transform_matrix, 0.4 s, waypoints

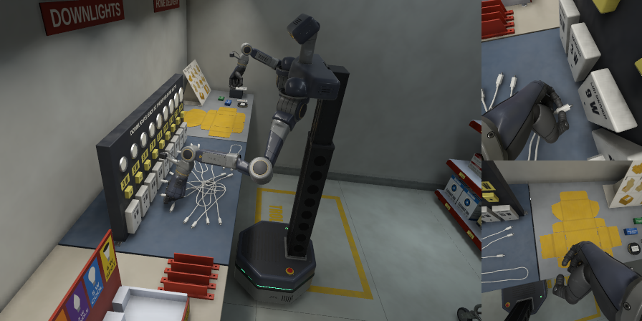R 356 -386 302, -27 51 -82, 69 -49 -53, 10, tips 17 29 106, 18 65 108, 6 43 75, -10 41 66, -21 39 59. L 578 381 29, 48 -33 -81, 8 -91 42, 0, tips 18 -36 106, 18 -57 108, 6 -44 63, -10 -42 56, -22 -41 51. Base. Camera 227 1400 850, 3 -86 -50, -99 -8 8
right matrix: 0.669 0.692 -0.271 0.356 0.711 -0.488 0.506 -0.386 0.218 -0.531 -0.819 0.302; gripper: 0.010; thumb: 0.017 0.029 0.106; index: 0.018 0.065 0.108; middle: 0.006 0.043 0.075; ring: -0.010 0.041 0.066; little: -0.021 0.039 0.059
left matrix: 0.873 0.077 0.482 0.578 0.263 -0.906 -0.331 0.381 0.411 0.416 -0.811 0.029; gripper: 0.000; thumb: 0.018 -0.036 0.106; index: 0.018 -0.057 0.108; middle: 0.006 -0.044 0.063; ring: -0.010 -0.042 0.056; little: -0.022 -0.041 0.051
base: 0.000 0.000 0.000

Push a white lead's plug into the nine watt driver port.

right matrix: 0.669 0.692 -0.271 0.357 0.711 -0.488 0.507 -0.386 0.218 -0.531 -0.818 0.302; gripper: 0.009; thumb: 0.018 0.030 0.106; index: 0.018 0.065 0.107; middle: 0.006 0.044 0.075; ring: -0.010 0.040 0.066; little: -0.021 0.039 0.060
left matrix: 0.891 0.005 0.454 0.585 0.243 -0.850 -0.467 0.379 0.384 0.526 -0.759 0.035; thumb: 0.019 -0.048 0.098; index: 0.021 -0.044 0.100; ring: -0.011 -0.042 0.056; little: -0.021 -0.041 0.052
base: 0.000 0.000 -0.001
